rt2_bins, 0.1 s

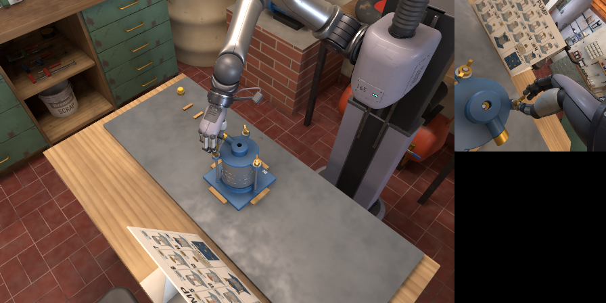R 579 -163 1058, -1 0 -100, 96 29 -1, 16, tips 13 25 104, 20 54 105, 5 53 105, -8 34 55. Base. Camera 937 292 1755, -41 -47 -78, -73 68 -3

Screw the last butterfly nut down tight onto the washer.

0 128 128 128 127 128 165 205 128 128 128 128 128 128 128 128 128 128 128 128 128 128 128
